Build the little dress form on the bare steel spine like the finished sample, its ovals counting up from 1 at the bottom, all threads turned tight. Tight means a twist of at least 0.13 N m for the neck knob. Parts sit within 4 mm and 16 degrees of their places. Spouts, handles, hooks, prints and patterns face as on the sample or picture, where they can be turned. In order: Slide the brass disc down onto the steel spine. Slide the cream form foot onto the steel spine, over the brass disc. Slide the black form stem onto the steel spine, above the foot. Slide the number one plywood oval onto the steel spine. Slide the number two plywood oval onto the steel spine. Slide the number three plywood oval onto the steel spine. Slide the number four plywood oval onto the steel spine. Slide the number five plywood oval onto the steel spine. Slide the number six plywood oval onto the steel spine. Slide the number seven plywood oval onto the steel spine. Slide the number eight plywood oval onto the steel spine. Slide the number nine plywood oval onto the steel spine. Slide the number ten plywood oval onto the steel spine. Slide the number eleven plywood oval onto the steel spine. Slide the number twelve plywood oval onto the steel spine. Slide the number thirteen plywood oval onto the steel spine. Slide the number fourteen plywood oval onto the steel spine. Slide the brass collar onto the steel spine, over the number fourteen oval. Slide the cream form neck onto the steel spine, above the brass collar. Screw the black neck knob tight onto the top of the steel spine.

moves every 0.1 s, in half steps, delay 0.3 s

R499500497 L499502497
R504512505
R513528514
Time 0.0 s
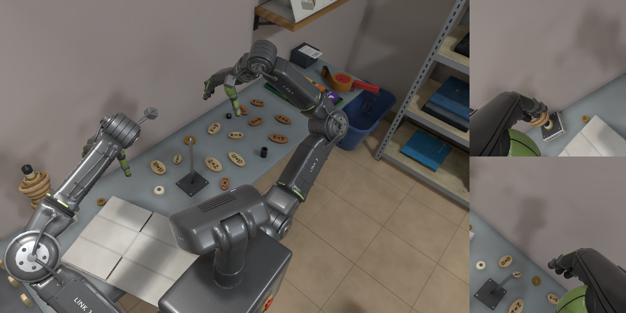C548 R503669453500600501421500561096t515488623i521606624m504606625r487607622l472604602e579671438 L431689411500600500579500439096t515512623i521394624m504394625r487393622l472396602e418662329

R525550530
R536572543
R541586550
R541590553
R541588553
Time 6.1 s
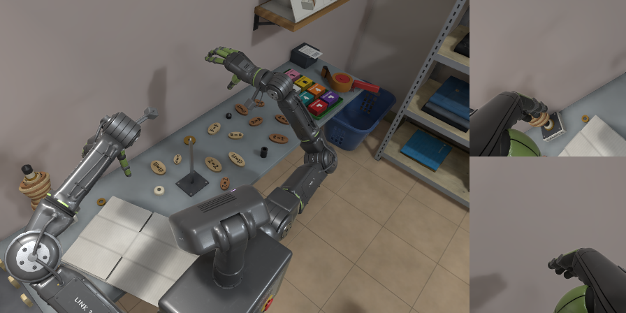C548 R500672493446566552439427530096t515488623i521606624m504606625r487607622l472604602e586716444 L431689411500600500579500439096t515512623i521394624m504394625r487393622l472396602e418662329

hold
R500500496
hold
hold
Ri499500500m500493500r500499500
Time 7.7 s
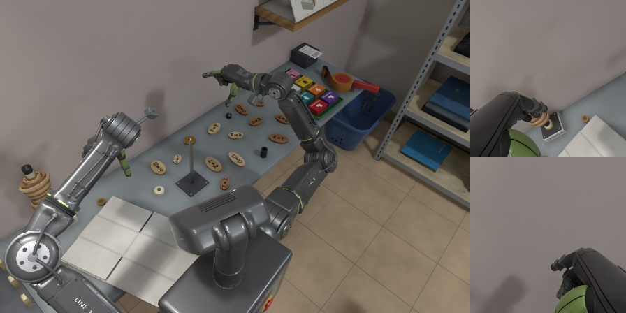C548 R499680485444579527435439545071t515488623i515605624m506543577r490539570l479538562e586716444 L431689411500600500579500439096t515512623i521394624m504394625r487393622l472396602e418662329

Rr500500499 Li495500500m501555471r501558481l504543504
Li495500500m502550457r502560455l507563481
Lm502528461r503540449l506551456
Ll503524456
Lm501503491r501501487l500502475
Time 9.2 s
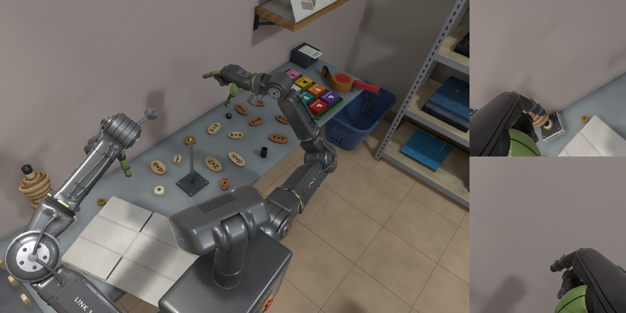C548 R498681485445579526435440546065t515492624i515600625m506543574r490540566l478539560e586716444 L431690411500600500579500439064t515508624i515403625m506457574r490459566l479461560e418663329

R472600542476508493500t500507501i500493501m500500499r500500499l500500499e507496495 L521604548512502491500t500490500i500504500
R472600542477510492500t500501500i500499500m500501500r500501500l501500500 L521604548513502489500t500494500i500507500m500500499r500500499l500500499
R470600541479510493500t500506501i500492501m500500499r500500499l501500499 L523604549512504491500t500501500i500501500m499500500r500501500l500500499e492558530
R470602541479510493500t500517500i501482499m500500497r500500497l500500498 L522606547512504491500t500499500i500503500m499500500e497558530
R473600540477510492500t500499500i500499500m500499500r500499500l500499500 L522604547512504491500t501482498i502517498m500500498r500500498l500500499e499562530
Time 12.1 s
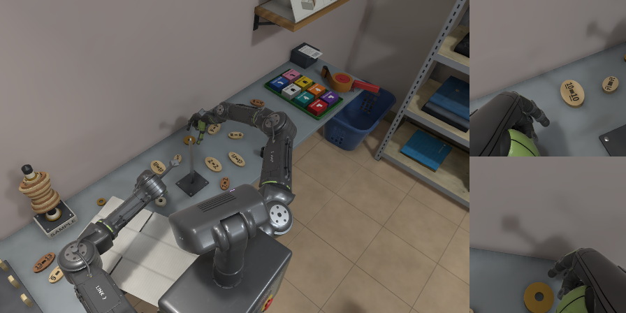C548 R474768521464591477446500584052t515501625i515592625m506544574r490540566l479539560e550696458 L449767450525593527573500432037t515489624i515418626m507457574r490460566l479461560e418718352

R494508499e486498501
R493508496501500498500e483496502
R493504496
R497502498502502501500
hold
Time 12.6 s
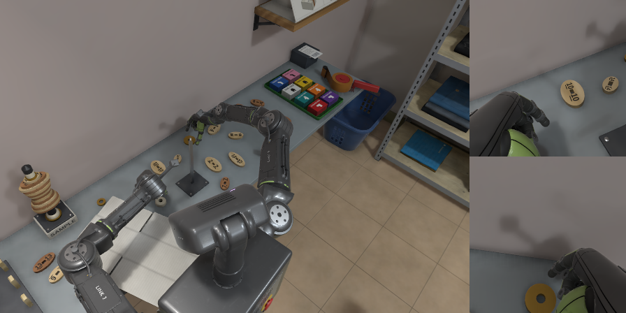C548 R472770521464591478447500585052t515501625i515592625m506544574r490540566l479539560e545695458 L449767450525593527573500432037t515489624i515418626m507457574r490460566l479461560e419717352

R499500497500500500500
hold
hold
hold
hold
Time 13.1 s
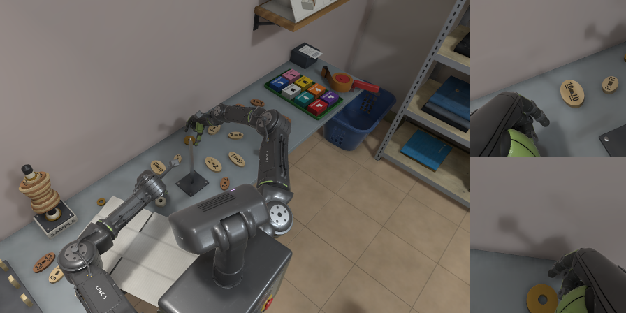C548 R472770521464591478448500585052t515501625i515592625m506544574r490540566l479539560e545695458 L449767450525593527573500432037t515489624i515418626m507457574r490460566l479461560e419717352

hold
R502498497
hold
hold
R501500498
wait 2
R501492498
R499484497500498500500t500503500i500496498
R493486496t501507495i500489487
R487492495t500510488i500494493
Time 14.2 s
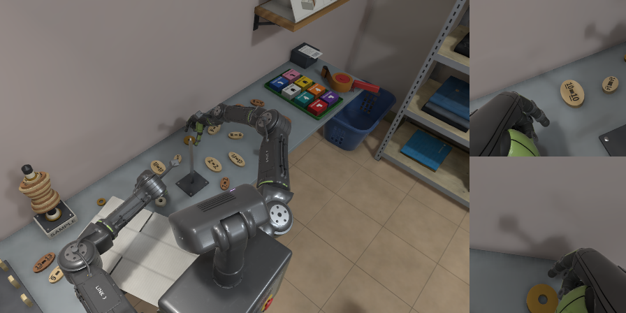C548 R472770521464591478448500585052t515501625i515592625m506544574r490540566l479539560e545695458 L449767450525593527573500432037t515489624i515418626m507457574r490460566l479461560e419717352

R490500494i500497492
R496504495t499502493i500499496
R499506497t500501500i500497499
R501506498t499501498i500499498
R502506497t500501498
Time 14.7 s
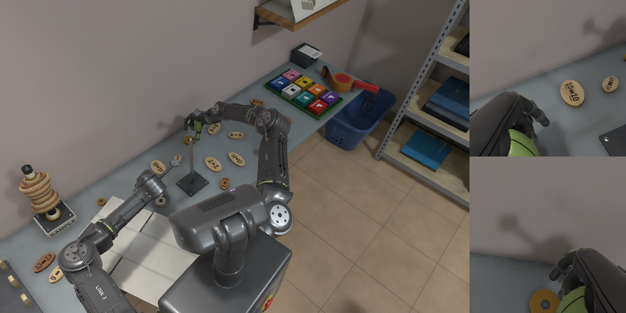C548 R470768521465591478447500585038t516511615i515584617m506544574r490540566l479539560e544693458 L449767450525593527573500432037t515489624i515418626m507457574r490460566l479461560e419717352

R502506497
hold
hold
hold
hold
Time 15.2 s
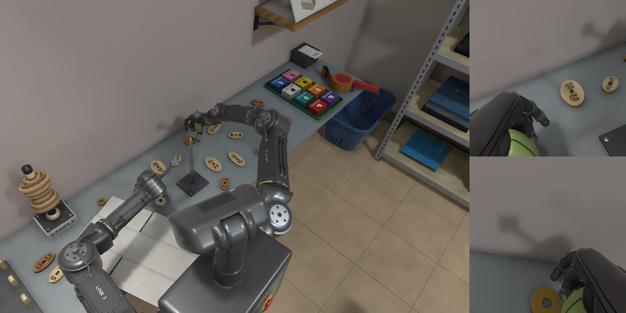C548 R470770520464591478447500585035t515512612i515582613m506544574r490540566l479539560e544694458 L449767450525593527573500432037t515489624i515418626m507457574r490460566l479461560e419717352

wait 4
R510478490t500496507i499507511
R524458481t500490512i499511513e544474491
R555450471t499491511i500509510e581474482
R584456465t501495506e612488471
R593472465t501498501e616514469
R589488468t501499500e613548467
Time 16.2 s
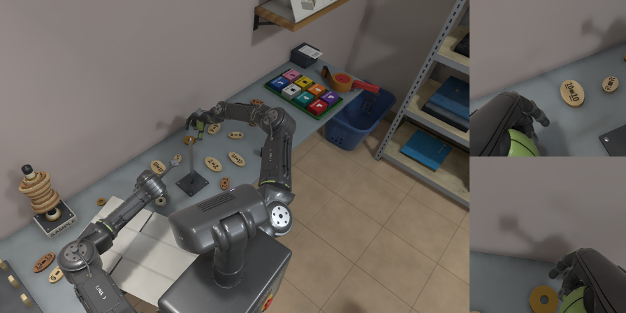C548 R476763517464591478447500585050t515503623i514593625m506544574r490540566l479539560e554690456 L449768450525593527573500432037t515489624i515418626m507457574r490460566l479461560e418717352

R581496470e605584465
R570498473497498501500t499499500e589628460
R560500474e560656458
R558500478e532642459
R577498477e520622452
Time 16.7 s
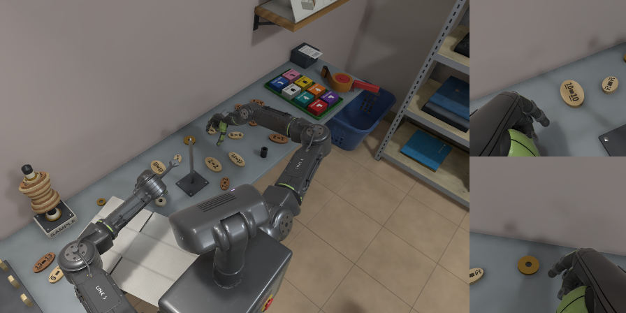C548 R498758510464591478447499585052t516501624i515593626m506544574r490540566l479539560e579699449 L449767450525593527573500432037t515489624i515418626m507457574r490460566l479461560e419717352

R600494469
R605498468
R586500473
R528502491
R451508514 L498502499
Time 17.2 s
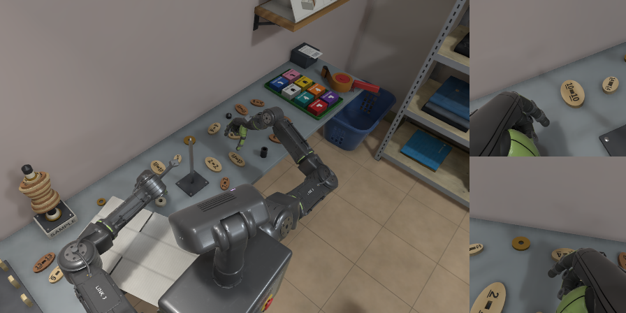C548 R518757504463590478447499585052t515501624i515593626m506544574r490540566l479539560e589735436 L449767450525593527573500432037t515489624i515418626m507457574r490460566l479461560e418717351

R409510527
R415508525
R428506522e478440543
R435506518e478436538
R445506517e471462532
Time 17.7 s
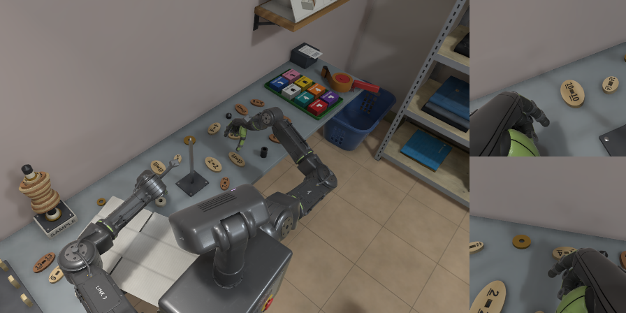C548 R513758506464591477446500584052t515501624i515593626m506544574r490540566l479539560e589735436 L449768450525593527573500432037t515489624i515418626m507457574r490460566l479461560e419717352

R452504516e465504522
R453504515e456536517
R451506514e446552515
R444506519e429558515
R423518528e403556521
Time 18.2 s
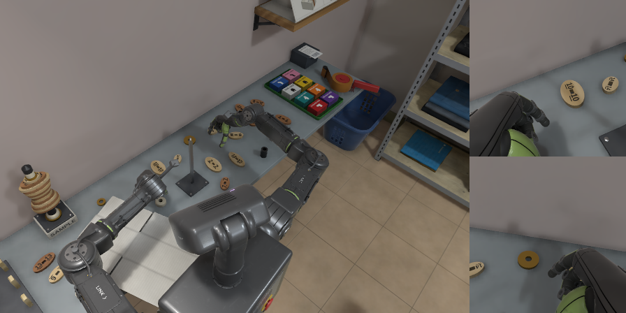C548 R497760511464590477447500585052t515501624i515593626m506544574r490540566l479539560e581725446 L449768450525593527573500432037t515489624i515418626m507457574r490460566l479461560e419717352

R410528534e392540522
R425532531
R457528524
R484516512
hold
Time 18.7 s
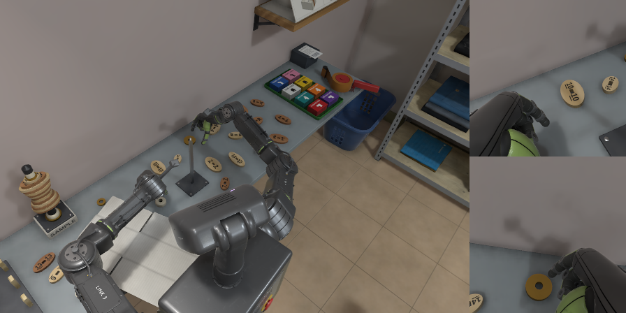C548 R478765518464590477447501585052t515501624i515593626m506544574r490540566l479539560e558739451 L449768450525593527573500432037t515489624i515418626m507457574r490460566l479461560e419718352

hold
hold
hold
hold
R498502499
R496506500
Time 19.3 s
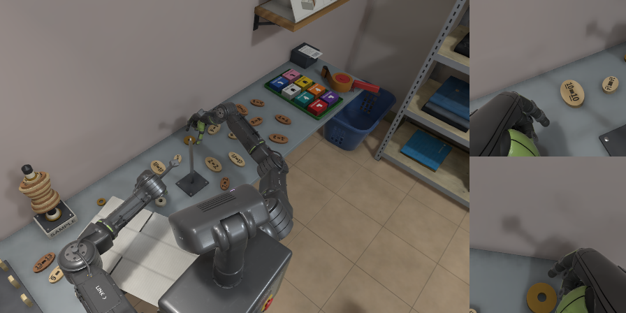C548 R474768521464590477447500585052t515501624i515593626m506544574r490540566l479539560e550740452 L449768450525593527573500432037t515489624i515418626m507457574r490460566l479461560e419718352

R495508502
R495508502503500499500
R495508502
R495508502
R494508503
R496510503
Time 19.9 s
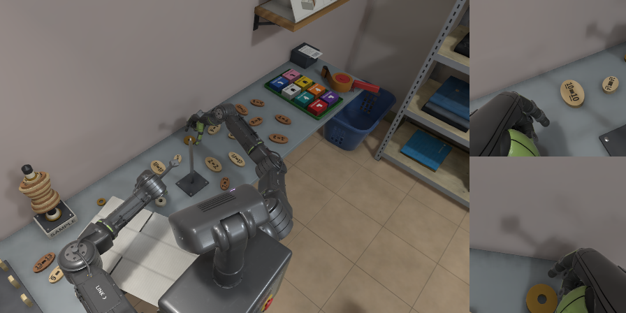C548 R473769522464591478447499585052t515501624i515593626m506544574r490540566l479539560e549740452 L449768450525593527573500432037t515489624i515418626m507457574r490460566l479461560e419718352

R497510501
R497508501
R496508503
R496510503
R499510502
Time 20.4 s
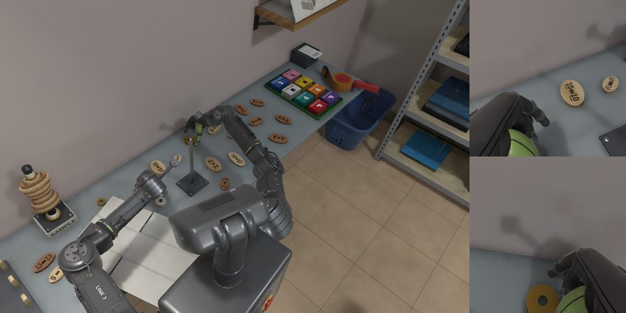C548 R472772523464591478447499585052t515501624i515593626m506544574r490540566l479539560e547741452 L449768450525593527573500432037t515489624i515418626m507457574r490460566l479461560e419718352

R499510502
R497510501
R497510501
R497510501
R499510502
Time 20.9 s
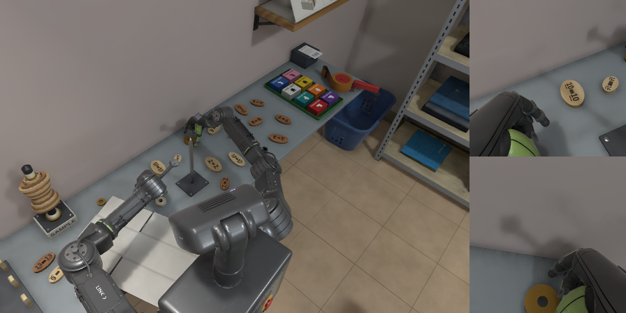C548 R471775524464591478447499585052t515501624i515593626m506544574r490540566l479539560e545741452 L449768450525593527573500432037t515489624i515418626m507457574r490460566l479461560e419718352

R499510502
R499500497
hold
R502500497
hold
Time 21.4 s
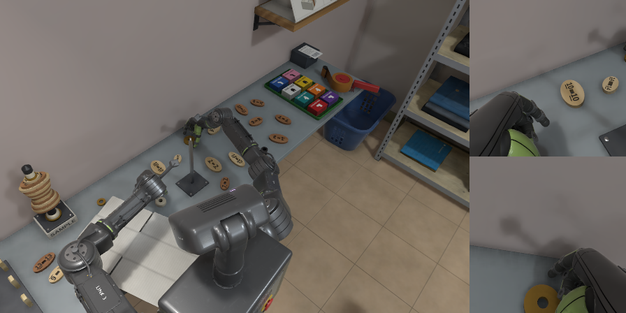C548 R471777525464591478447499585053t516500624i515592626m506544574r490540566l479539560e543742452 L449767450525593528573500432037t515489624i515418626m507457574r490460566l479461560e419718352

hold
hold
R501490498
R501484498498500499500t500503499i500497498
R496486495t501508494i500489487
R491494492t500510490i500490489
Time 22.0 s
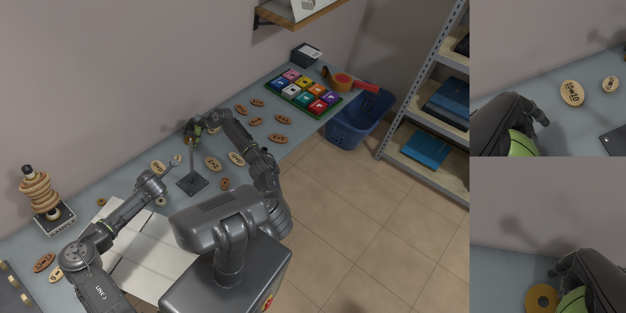C548 R471777525464591478447500585052t515501624i515593626m506544574r490540566l479539560e543742452 L449768450525593527573500432037t515489624i515418626m507457574r490460566l479461560e419718352

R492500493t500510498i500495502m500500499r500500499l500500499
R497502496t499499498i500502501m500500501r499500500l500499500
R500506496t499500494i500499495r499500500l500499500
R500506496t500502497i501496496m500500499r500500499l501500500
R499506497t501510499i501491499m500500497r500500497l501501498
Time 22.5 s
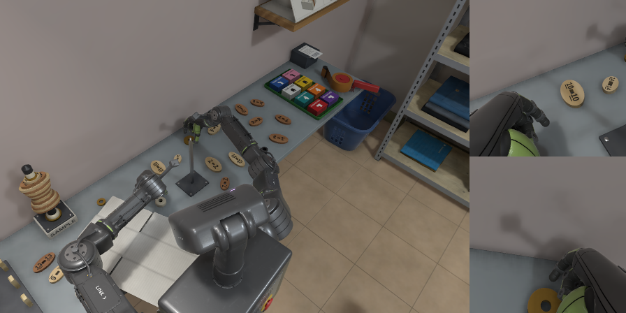C548 R469775524465591478447500585036t515512619i515583621m506544574r490540566l479539559e542741453 L449768450525593527573500432037t515489624i515418626m507457574r490460566l479461560e419718352

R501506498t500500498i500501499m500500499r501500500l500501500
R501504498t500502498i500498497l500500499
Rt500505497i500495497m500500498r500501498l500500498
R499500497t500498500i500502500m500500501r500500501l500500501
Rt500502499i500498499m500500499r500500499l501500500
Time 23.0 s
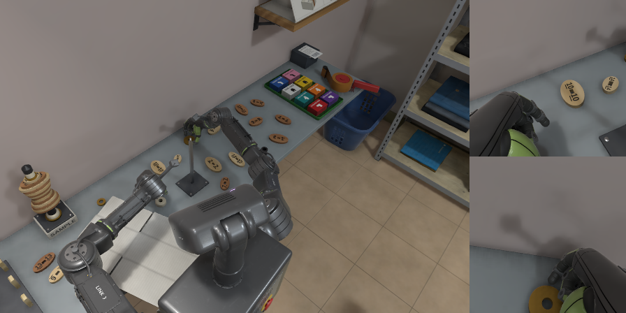C548 R470776524465591477447500585031t515515614i516579614m506543573r490540565l479539559e542742452 L449768450525593527573500432037t515489624i515418626m507457574r490460566l479461560e419718352

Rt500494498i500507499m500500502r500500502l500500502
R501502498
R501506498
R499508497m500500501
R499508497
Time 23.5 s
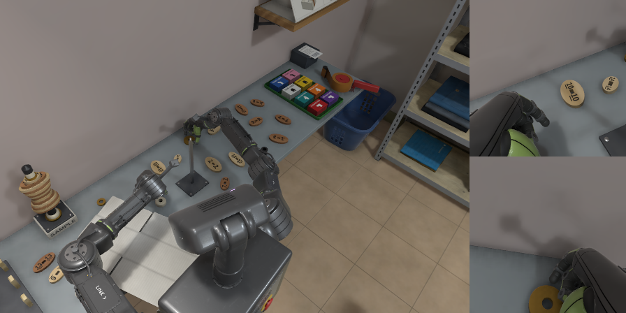C548 R469777524465591477447500585031t515515612i516579613m506543573r490540565l479539559e542742452 L449768450525593527573500432037t515489624i515418626m507457574r490460566l479461560e419718352

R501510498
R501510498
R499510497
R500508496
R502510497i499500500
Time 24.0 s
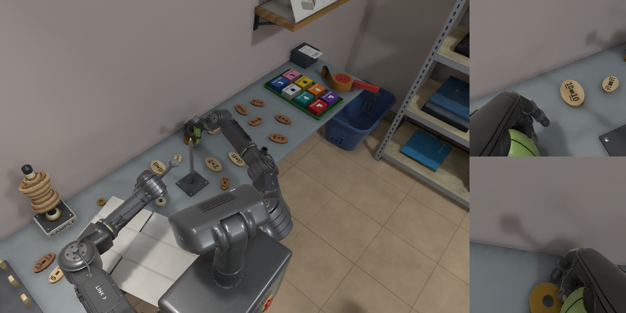C548 R469779524465591477447500585035t515512611i516582613m506543574r490541566l478539559e542743452 L449768450525593527573500432037t515489624i515418626m507457574r490460566l479461560e419718352

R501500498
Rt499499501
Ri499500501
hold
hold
